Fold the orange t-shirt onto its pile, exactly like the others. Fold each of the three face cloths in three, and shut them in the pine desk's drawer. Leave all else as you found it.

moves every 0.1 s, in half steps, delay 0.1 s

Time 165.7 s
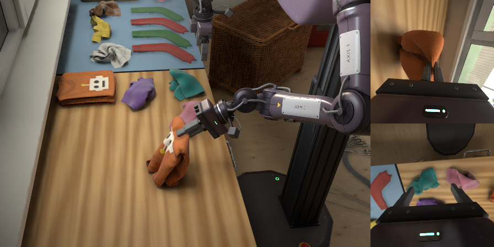C541 R521693573500600500514500401096e535597640 L503702470416553488447415492007e598635419

L534528504500500506500
L534528504500500506500
L534528507500500506500
L535530505498500504500
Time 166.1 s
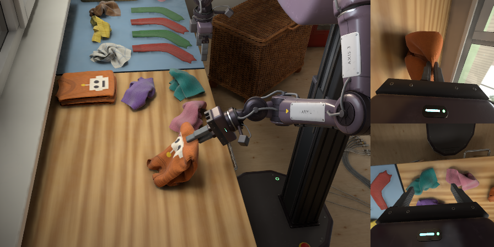C541 R521693573500600500514500401096e535597640 L511709471414550488451413492007e602638422

L534526504497500506500
L523516504498500504500
hold
hold
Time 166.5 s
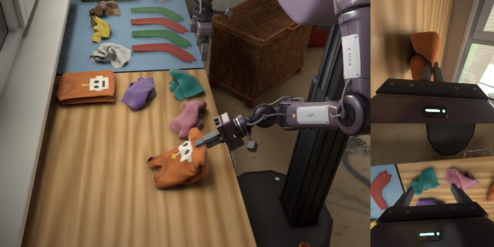C541 R521693573500600500514500401096e535597640 L516713472413547487453412493007e604640425

hold
hold
hold
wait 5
L517512501500500503500
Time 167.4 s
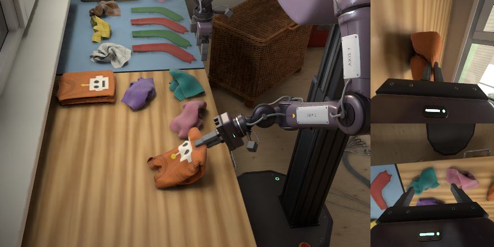C541 R521693573500600500514500401096e535597640 L516713472413547487453412493007e604640425

L532526502500500506500
L538530505500500506500
L537528504500498506500
L538528505498500507500
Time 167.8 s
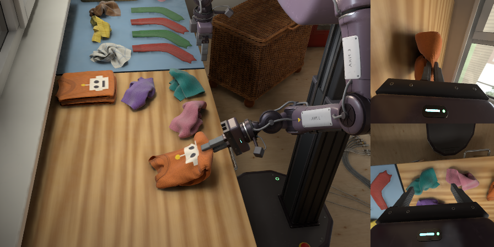C541 R521693573500600500514500401096e535597640 L522719473411544487456410493007e606642428

L537526507498500510500
L535526505498500510500
L537528504500500508500
L537526504500500508500
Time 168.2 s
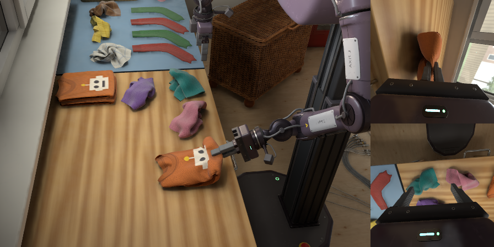C541 R521693573500600500514500401096e535597640 L529725474409538487462408494007e610646434

L535524505498500510500
L534522507497500508500e523516542
L532520505497498508500e530514543
L531518504498498510500e528510545
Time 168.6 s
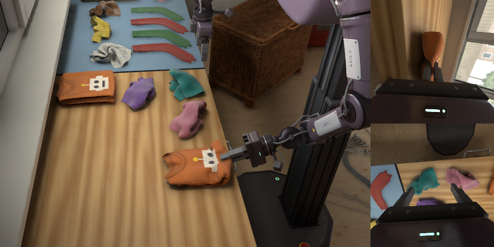C541 R521693573500600500514500401096e535597640 L538731475406531486469405495007e615650444

L530516502500500508500e525508545
L527514502500500508500e523506545
L527514502498500510500e520508547
L525512501498500510500e514510550
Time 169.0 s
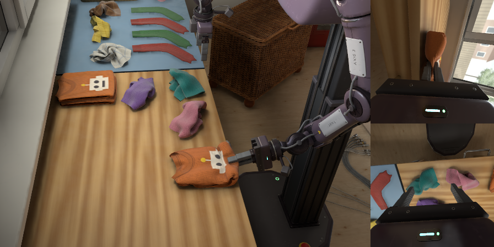C541 R521693573500600500514500401096e535597640 L543734476404526486475403496007e619651452

L524510502498500510500e507508551
L523508504498500510500e500508552
L523508504500500508500e497508549
L516504502e498504530
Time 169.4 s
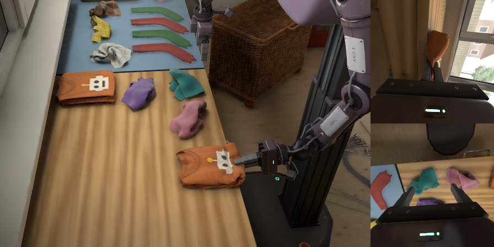C541 R521693573500600500514500401096e535597640 L548736477403518486482402497007e621653463

hold
hold
hold
hold
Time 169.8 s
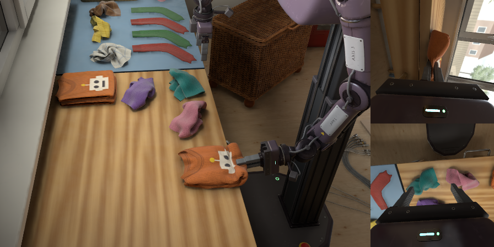C541 R521693573500600500514500401096e535597640 L549736477403517486483402497007e621653467

L501498499500500500511
L501498499499500501528
L501498499e507496502
L501496499499500499540e513496496
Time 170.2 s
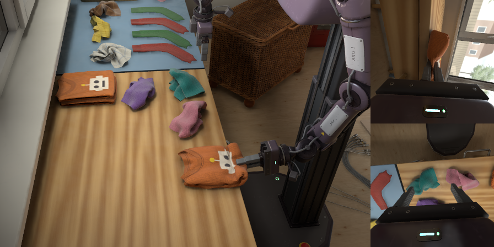C541 R521693573500600500514500401096e535597640 L549736477402517486483401498008e621654467

L504496499499500499535e511496495
L503498497500500500535e508498500
L503498500e508498500
L504496502e508498500
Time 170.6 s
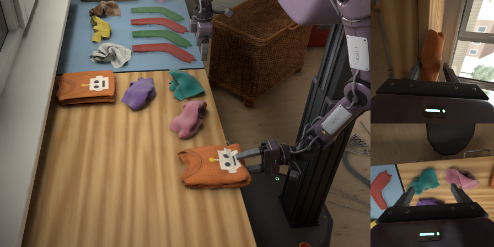C541 R521693573500600500514500401096e535597640 L549736477403518486482402498064e624652466

L514496500e513498502
L524498502e517494506
L534498504e522492512
L541496506e526490516
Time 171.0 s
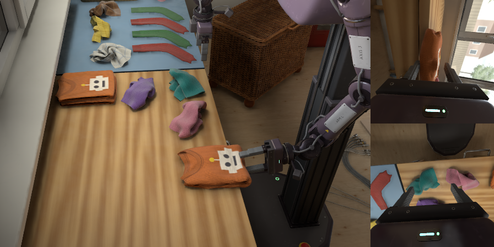C541 R521693573500600500514500401096e535597640 L552735477403518486482402498064e627651467

L547496506e528488518
L544496506e525488518
L534496504e519492512
L523494501500500500497
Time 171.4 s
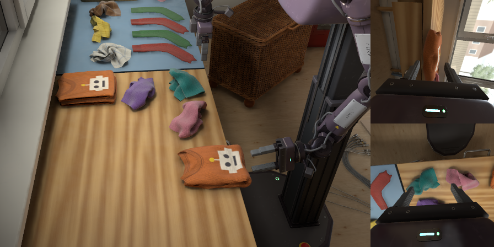C541 R521693573500600500514500401096e535597640 L562734479403518486483402498064e633648471

L511490498500500492500
L504484496503500483500
L503476494505500479500
L502468493504500477493
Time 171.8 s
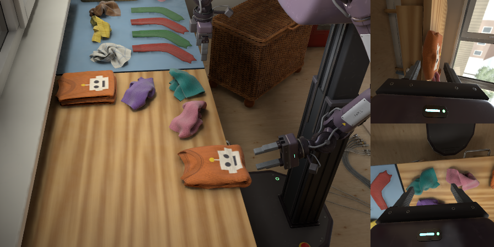C541 R521693573500600500514500401096e535597640 L563732478405526486474403496061e638645463

L500462494504500477500
L499456493504500477496
L496450493504500477500
L495450491503500480500
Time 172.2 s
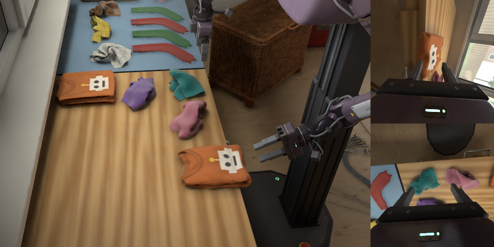C541 R521693573500600500514500401096e535597640 L563723477411543486457410494050e642636445

L497468494503502489500
hold
L500498500
hold
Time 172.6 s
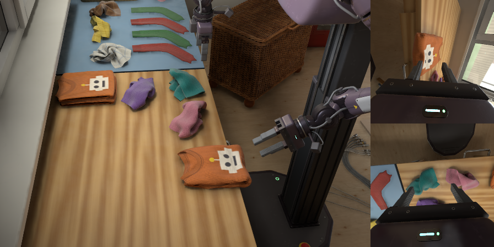C541 R521693573500600500514500401096e535597640 L562718476415550488450414493050e643630437

hold
B496506500
B489518500
B481530500
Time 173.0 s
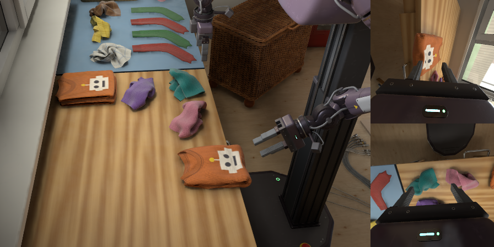C541 R522693572500600500514500401096e537597637 L564717474415550488450414493050e646631434

B476539499
B471546499
B469550500
B469550500
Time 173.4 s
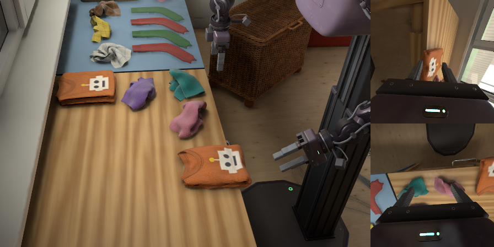C541 R538692552500600501514501401096e552597619 L580718455414550488451413493050e660630416

B471547500
B475540499
B481531500
B488520500
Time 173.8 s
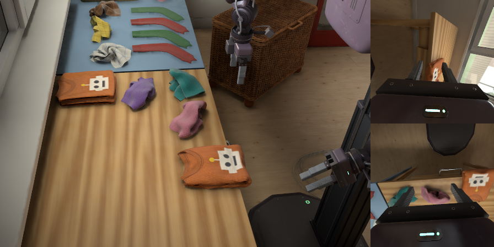C541 R551692537500600501514501401096e563597606 L592718440414550488451413493050e671631403

hold
hold
hold
hold
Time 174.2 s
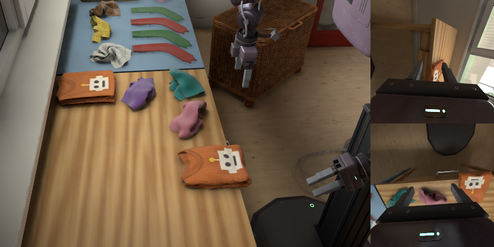C541 R553693535500600500514501401096e567597602 L594717438414550488450413493050e675631398

hold
hold
hold
hold
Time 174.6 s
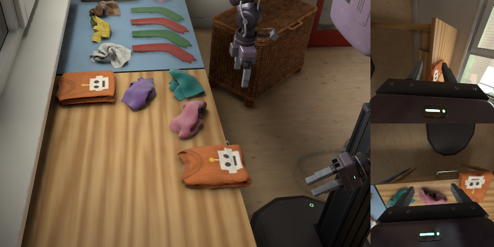C541 R553692535500600501514501401096e567597602 L594717437414550488451413493050e675631398

hold
hold
R509508489501488510497 L491500508501504501500
R519514477502476520495 L483500516503506503503
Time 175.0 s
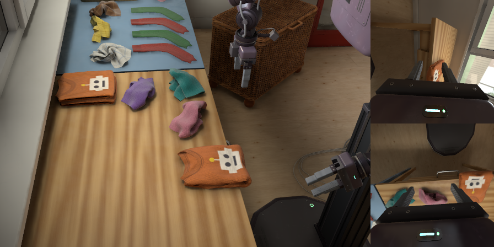C541 R553693535499600501515501401096e567597602 L594718438414550488450413493050e675631398

R522518471503470524500 L477502519504506504500
R518518472503470524500 L477502519504508504500
R516518474501472524497 L478502518503508503500
R515518475501472524494 L478502518501508504500
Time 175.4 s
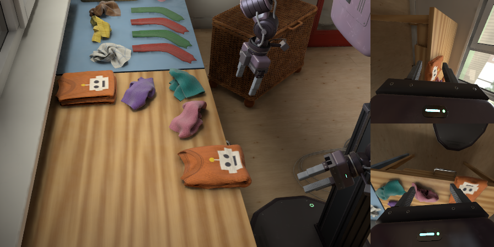C541 R557698528479598500538508408088e565602598 L588718442412548495453412494053e672633398

R516520476503470524500 L480502519501508504500
R516520476502470523497e499506496 L481502518503506503500
R513518476501472524500e493492496 L483504516504506504500
R512514478502474523497e474484481 L483504514504508504503
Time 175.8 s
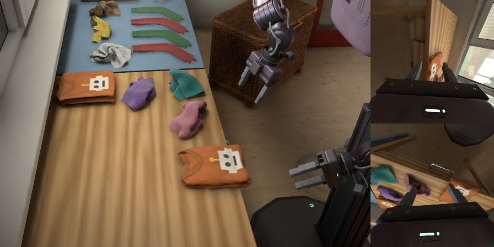C541 R560702523462593496555518419082e564604597 L583719447411545500455411494053e670636399

R509510483502480517500e456478462 L486502511
R505508487500486511500e455476458 L493502507501504501500
R503508492498488510500e463482461 L494502505501504501500
R506506489498488510500e481502474 L494500505
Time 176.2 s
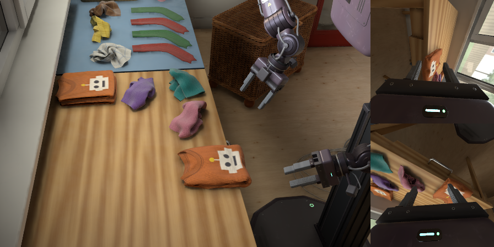C541 R561705520455589492562525425079e558601591 L581720448410544504456410495056e668637399

R506506489500488508497e513530502 L496500507501502501500
R505508490501488510500e535554517 L496502507501504501500
R504508493501486513500e534562507 L494502508501504501500
R503508492501484516500e520558489 L491502508503504503500
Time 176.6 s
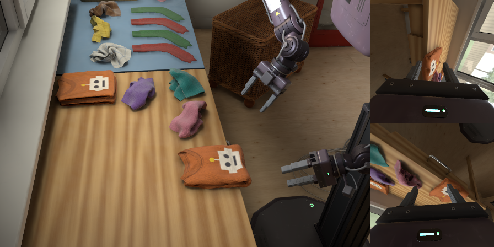C541 R562706518450586488567530432076e559607590 L579720450410543507457410495056e667637399

R502510487501484516497e512552478 L490502507503504503503
R502514484501480518500e515554472 L487504509501506504500
R505516482501474524500e519558471 L487506512501508504500
R506518483502470526500e526552481 L487506512503508503500
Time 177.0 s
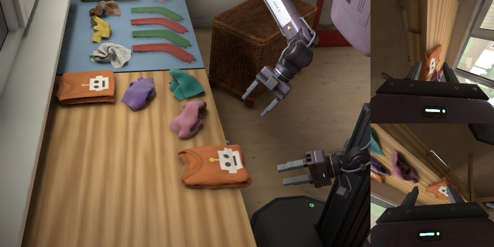C541 R563709516442579481572539442073e563619587 L576721452409540511459409495059e665639399

R505520482502472526496e536546494 L487506512503506503500
R505520482506474527500e543546496 L487506512504506504500
R503518483510476529500e547548494 L488504511504508504500
R501518483510478529500e547544494 L490506510503508503500
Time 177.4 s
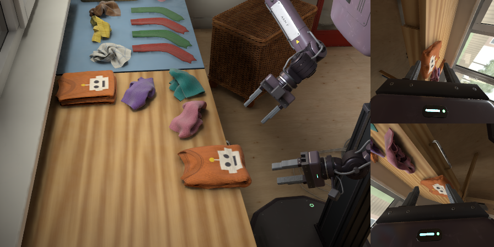C541 R563714512432568470573555460069e571629584 L573722455409538516461408495059e663641400

R501520483510478529500e547538494 L488506508503508503503
R501520483512476530500e547532494 L490508510503508503500
R501522483512476530497e545530496 L493508507503508503504
R500522486510478529500e543526496 L493506507504506504500
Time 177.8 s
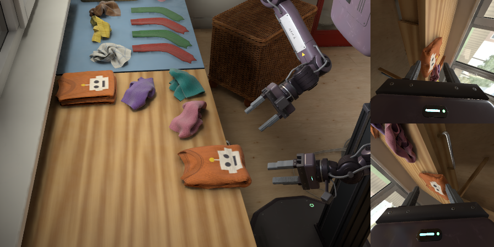C541 R563718508424554463564574478069e581638583 L570724457409535523463407495059e660642400

R499520487510478529500e540522496 L493508507503506506500
R499518487510476529500e538520494 L493506507501508504500
R498518489510476529500e537518493 L494506505503508503500
R496518490510478529500e537518493 L496508504503506503500
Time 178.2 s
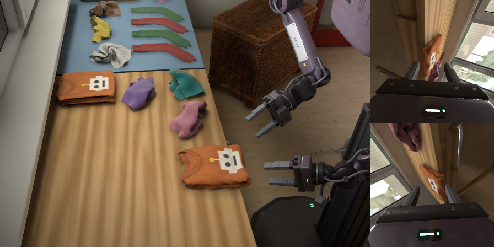C541 R562723505421540454548587494066e590643582 L568726458409532528466406495063e657643400

R499518490509478527500e534516490 L496508504501504504500
R499516493506486519500e527514488 L496508504500502506500
R499516496501494510500e520512486 L496510504500502506500
R499516493498496504500e517512486 L496512504498502504500
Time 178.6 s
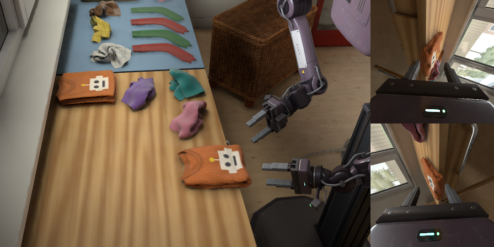C541 R561727503422530446533594505066e597647579 L567728459409528531469405495063e655645402

R497516494498498504500e516512485 L496510504498502504500
R499514496498498504500e517512484 L497512503500502506500
R497514494498498504500e517512484 L497512503
R499514496500498506500e519512482 L497512503501502504500
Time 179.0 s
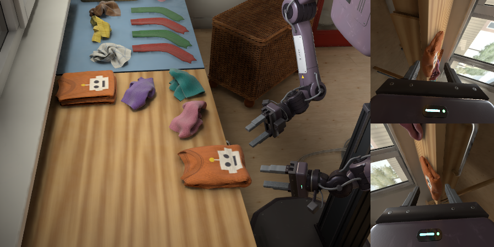C541 R560731502422526443529596504066e601649576 L566731460409525532472404496063e653647405

R499512496498498507500e518512481 L499514501500502506500
R499512499497498506500e516510482 L500514503500502506500
R496512498498498504500e515508483 L501512501500502503500
Re510504490
